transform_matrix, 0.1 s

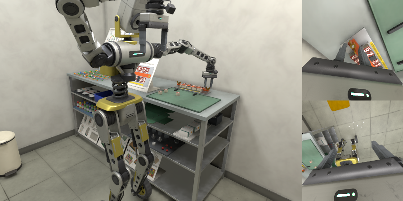R 365 -172 1268, 0 0 -100, 0 -100 0, 110. L 212 742 915, 0 0 -100, -76 -66 0, 36. Base. Camera 839 -754 1326, -60 73 -34, 76 64 2
right matrix: 1.000 0.000 0.001 0.365 0.000 -1.000 0.000 -0.172 0.001 0.000 -1.000 1.268; gripper: 0.110
left matrix: 0.656 -0.755 -0.003 0.212 -0.755 -0.656 0.002 0.742 -0.003 0.001 -1.000 0.915; gripper: 0.036
base: 0.000 0.000 0.000

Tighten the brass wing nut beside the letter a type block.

right matrix: 1.000 0.000 0.001 0.365 0.000 -1.000 0.001 -0.173 0.001 -0.001 -1.000 1.267
left matrix: 0.653 -0.757 -0.002 0.210 -0.757 -0.653 0.000 0.743 -0.001 0.002 -1.000 0.953
